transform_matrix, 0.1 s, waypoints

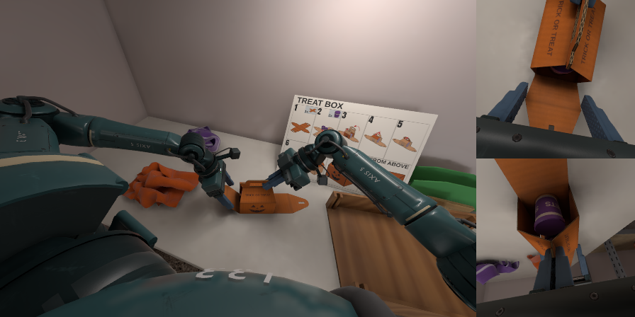R 431 159 100, -37 56 -74, -83 -55 0, 3. L 367 255 55, 23 -35 -91, -83 -56 0, 79. Base. Camera 99 46 513, 62 41 -67, 55 -84 0
right matrix: 0.410 -0.832 -0.374 0.431 -0.611 -0.554 0.565 0.159 -0.677 -0.003 -0.736 0.100; gripper: 0.003
left matrix: 0.506 -0.830 0.235 0.367 -0.753 -0.558 -0.349 0.255 0.421 0.000 -0.907 0.055; gripper: 0.079
base: 0.000 0.000 0.000

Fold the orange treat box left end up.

right matrix: 0.410 -0.832 -0.372 0.430 -0.612 -0.554 0.565 0.159 -0.676 -0.004 -0.737 0.100; gripper: 0.006
left matrix: 0.506 -0.830 0.236 0.371 -0.750 -0.558 -0.354 0.249 0.425 0.002 -0.905 0.060; gripper: 0.075
